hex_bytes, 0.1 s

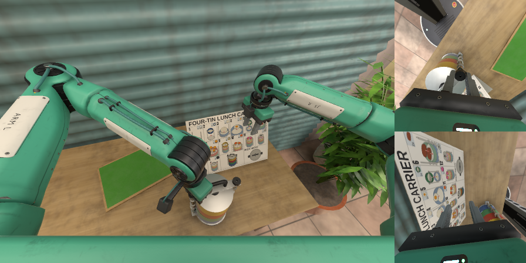R 214 436 412, 0 100 0, 38 0 -93, 43. L -16 472 165, 0 100 1, -70 0 71, 26. Base. Head 0 48. Camera 719, 0 74 67, 100 0 0

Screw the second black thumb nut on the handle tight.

8008008008008008009AD8008008007F67FCA9ADF8800800800800800
